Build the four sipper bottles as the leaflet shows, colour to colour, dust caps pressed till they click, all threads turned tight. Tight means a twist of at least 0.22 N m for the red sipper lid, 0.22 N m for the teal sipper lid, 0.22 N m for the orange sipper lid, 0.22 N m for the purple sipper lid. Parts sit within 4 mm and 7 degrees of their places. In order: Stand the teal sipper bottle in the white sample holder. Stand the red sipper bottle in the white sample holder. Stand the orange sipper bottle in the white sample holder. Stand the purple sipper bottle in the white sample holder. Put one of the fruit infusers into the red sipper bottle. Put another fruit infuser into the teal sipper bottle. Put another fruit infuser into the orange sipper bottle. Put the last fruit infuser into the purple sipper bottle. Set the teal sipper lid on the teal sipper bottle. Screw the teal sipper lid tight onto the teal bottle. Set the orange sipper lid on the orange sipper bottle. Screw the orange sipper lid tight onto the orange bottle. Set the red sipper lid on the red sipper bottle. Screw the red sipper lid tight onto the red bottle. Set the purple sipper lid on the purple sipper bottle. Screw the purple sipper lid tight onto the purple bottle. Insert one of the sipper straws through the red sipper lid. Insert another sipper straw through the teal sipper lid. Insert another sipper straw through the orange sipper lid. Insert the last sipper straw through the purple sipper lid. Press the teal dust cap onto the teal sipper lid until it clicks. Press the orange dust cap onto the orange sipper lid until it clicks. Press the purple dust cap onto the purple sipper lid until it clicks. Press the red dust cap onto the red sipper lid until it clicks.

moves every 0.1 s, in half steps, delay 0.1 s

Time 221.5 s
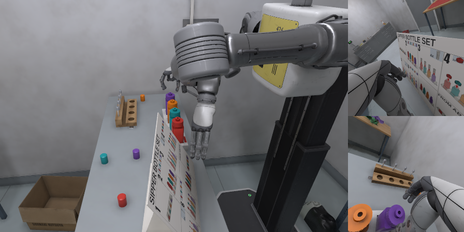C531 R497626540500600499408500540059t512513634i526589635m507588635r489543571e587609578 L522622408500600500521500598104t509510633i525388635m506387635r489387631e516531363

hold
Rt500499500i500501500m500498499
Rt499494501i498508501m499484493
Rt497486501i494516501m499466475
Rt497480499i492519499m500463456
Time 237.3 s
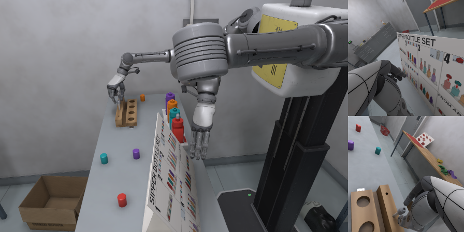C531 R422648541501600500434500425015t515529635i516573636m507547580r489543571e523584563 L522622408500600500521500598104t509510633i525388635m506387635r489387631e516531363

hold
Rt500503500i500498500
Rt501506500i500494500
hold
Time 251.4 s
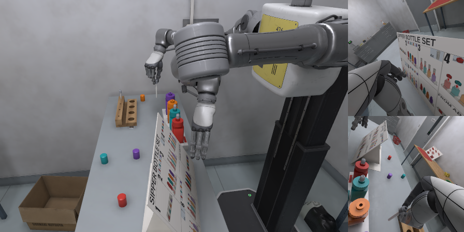C531 R484609525500600501456501410004t516535635i517562636m507549570r489546562e563579596 L522622408500600500521500598104t509510633i525388635m506387635r489387631e516531362

R586486453497450496500
R562502467497468496500
R532506483497484496500
hold
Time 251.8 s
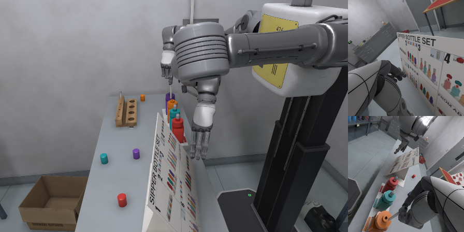C531 R500607516500600500487500401004t516535635i517562636m507549570r489546562e564577597 L522622408500600500521500598104t509510633i525388635m506387635r489387631e516531363

R504498497500498498500
hold
hold
R502500500498500500500
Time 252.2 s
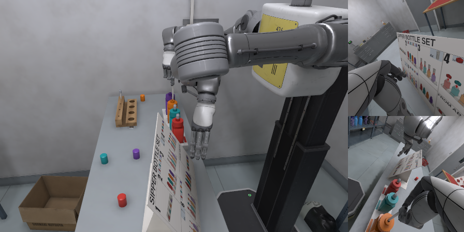C531 R500608516501600500489500401004t516535635i517562636m507549570r489546562e563577597 L522622408500600500521500598104t509510633i525388635m506387635r489387631e516531363

R500504500
R500510500
R502512500
R502508498
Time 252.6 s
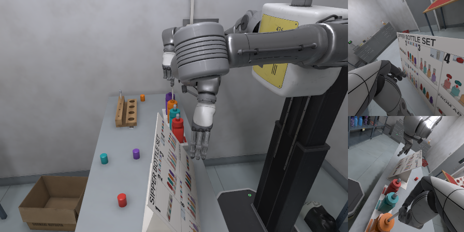C531 R500609516501600499489499401004t516535635i517562636m507549570r489546562e564578596 L522622408500600500521500598104t509510633i525388635m506387635r489387631e516531363

hold
hold
hold
R504518499
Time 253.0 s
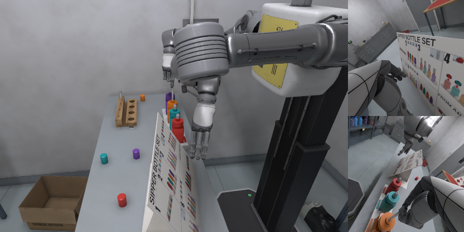C531 R500610516501600499489499401004t516535635i517562636m507549570r489546562e564579596 L522622408500600500521500598104t509510633i525388635m506387635r489387631e516531363

R504540499
R502550498
R502552498
R504556499
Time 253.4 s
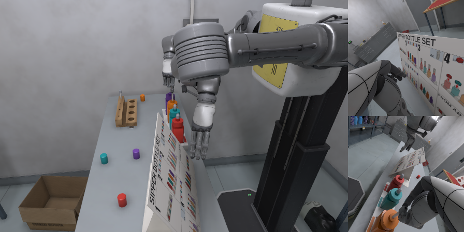C531 R499621516502600499489499401004t516535635i517562636m507549570r489546562e567583594 L522622408500600500521500598104t509510633i525388635m506387635r489387631e516531363

R504552499
R504538497
R504522497t500506499i501493498
R502508498t500502499i500498499
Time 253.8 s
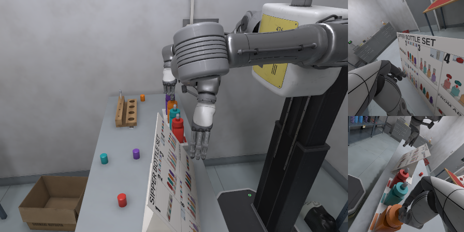C531 R500630516502600499489499401004t516535635i517562636m507549570r489546562e569587593 L522622408500600500521500598104t509510633i525388635m506387635r489387631e516531363

Rt500499500i500501500e499510494
R502496500
Ri500501500
Rt500499500i500501500
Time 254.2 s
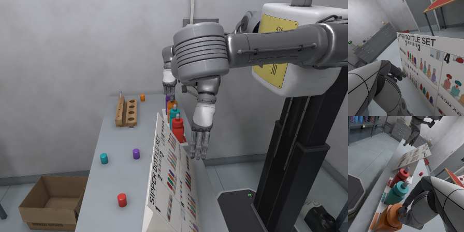C531 R500630516501600499489499401006t516534635i517564637m507549570r489546562e569588592 L522622408500600500521500598104t509510633i525388635m506387635r489387631e516531363

Rt500497500i500503500
Rt499494499i499508499m500500502r500499503
Ri499507499m500501504r500499505
Rt500498500m500499507r500499506
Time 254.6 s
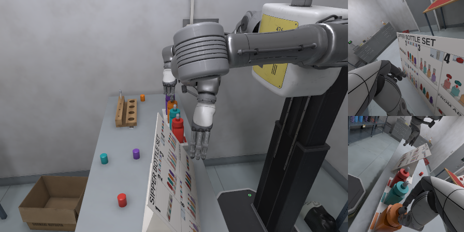C531 R500630516501600499489499401014t515529634i516570636m507549572r489545565e569588592 L522622408500600500521500598104t509510633i525388635m506387635r489387631e516531363

Rt500501500i500501500m500500504r500499506
R494488503500504502500t500500501i500502500
R484470513500512502500i500501500m500500502
R458472531500522500500t500499500r500500501
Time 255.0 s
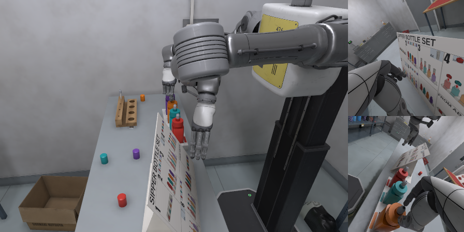C531 R498627518501600499485499401016t515528635i516573636m507548576r489544571e569587593 L522622408500600500521500598104t509510633i525388635m506387635r489387631e516531363

R427490553500532500500m500500502
R409506568500542500500m500500502
R405510571502548500500
R407510570502552502500
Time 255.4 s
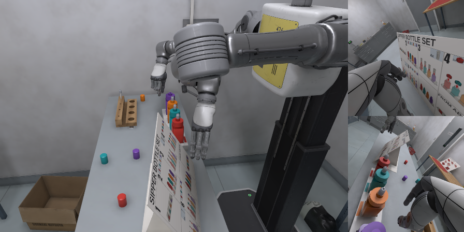C531 R479627531502600499456499410016t515528634i516573636m507548579r489544571e565586592 L522622408500600500521500598104t509510633i525388635m506387635r489387631e516531363

R407510570502556502500m500499501
R407510568502560502500e472524474
R407512568503560504500m500499501e465526469
R405512571505560503500e459522466
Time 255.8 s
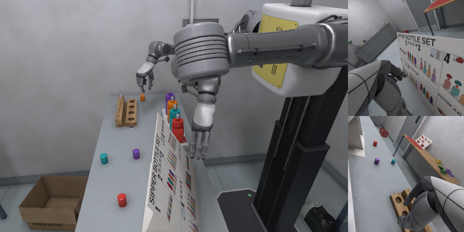C531 R458630547502600498422500437015t515528634i516573636m507547580r489544571e559590588 L522622408500600500521500598104t509510633i525388635m506387635r489387631e516531362

R405510571505560503500
R405512569505558503500
R407512568505554503500
R407510568505548503500
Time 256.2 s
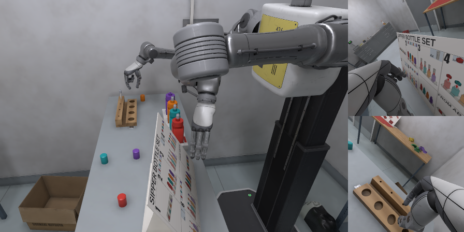C531 R437633563501600499403501475015t515528634i516573636m507547580r489544571e547592579 L522622408500600500521500598104t509510633i525388635m506387635r489387631e516531363

R407510568502544502500
R420508558502534502500
R440504543505524503500
R465500525505514503500
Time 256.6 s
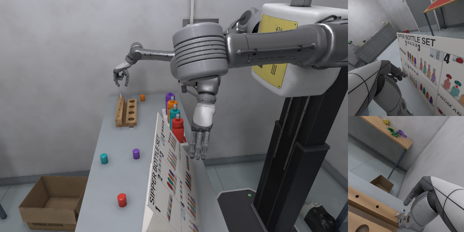C531 R419636576501600498400501501015t515528634i516573636m507547580r489544571e531588570 L522622408500600500521500598104t509510633i525388635m506387635r489387631e516531363

R489498510
hold
hold
hold
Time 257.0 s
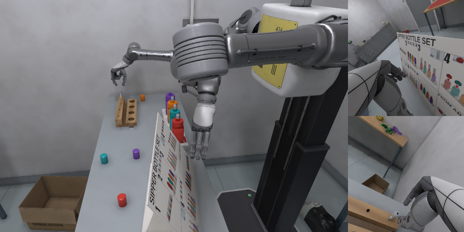C531 R417636578500600499400500503015t515528634i516573636m507547580r489544571e530587568 L522622408500600500521500598104t509510633i525388635m506387635r489387631e516531363

hold
R502522498
R502544498
R502552500
